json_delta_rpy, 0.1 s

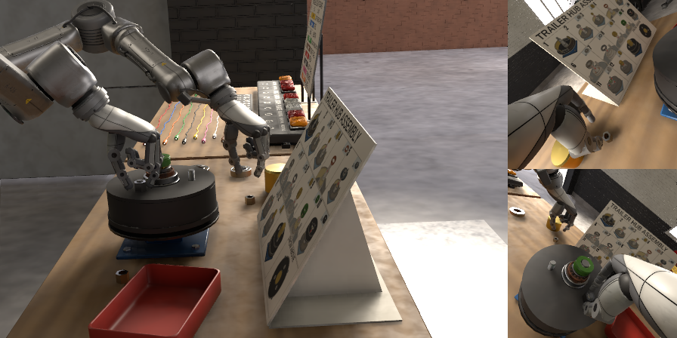R 563 -47 139, -1 1 -100, 99 13 -1, 10, tips 16 33 134, 17 70 135, 7 48 75, -11 44 66. L 749 186 79, 0 0 -100, -87 49 0, 17, tips 15 -27 134, 16 -74 135, 7 -47 80, -11 -43 71. Base. Camera 789 -1104 487, -2 95 -30, 100 1 -4

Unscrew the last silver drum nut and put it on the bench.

{"right": {"position": {"x": 0.3, "y": 0.2, "z": -0.3}, "rotation": {"roll": 0.0, "pitch": 0.1, "yaw": -12.0}, "grip": 0.12, "middle": {"middle_x": 0.0, "middle_y": 0.0, "middle_z": 1.0}, "ring": {"ring_x": 0.0, "ring_y": 0.0, "ring_z": 1.0}}, "left": {"position": {"x": 0.0, "y": 0.4, "z": -0.1}}}
